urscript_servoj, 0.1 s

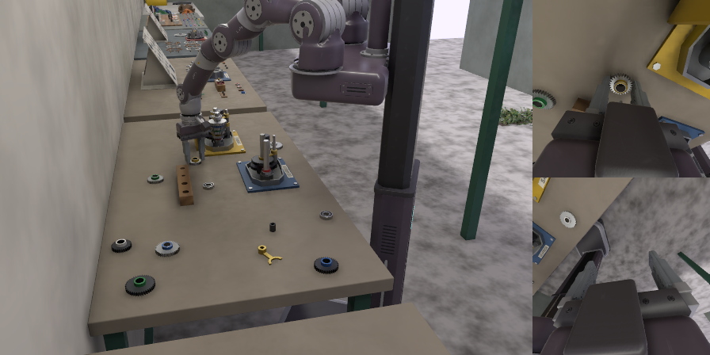R joints 54 20 8 128 1 24 -55, 240 -434 311, 0 0 -100, 0 -100 0, 94. L joints -22 81 33 25 0 42 -21, 516 1 22, -1 1 -100, -69 -73 0, 40. Torso joints 923. Base. Camera -217 1331 648, 31 -85 -43, -94 -33 -1
servoj([0.9437, 0.3524, 0.1390, 2.2340, 0.0112, 0.4161, -0.9547]) # right
rq_move(0) # right
servoj([-0.3898, 1.4093, 0.5699, 0.4426, -0.0015, 0.7286, -0.3660]) # left
rq_move(147) # left
set_torso([0.923])
set_base([0.000, 0.000, 0.0000])

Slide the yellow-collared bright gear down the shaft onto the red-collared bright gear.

servoj([0.9433, 0.3528, 0.1390, 2.2335, 0.0108, 0.4164, -0.9538]) # right
servoj([-0.3908, 1.4128, 0.5660, 0.4414, -0.0023, 0.7328, -0.3644]) # left
rq_move(255) # left
set_base([0.000, 0.000, 0.0001])
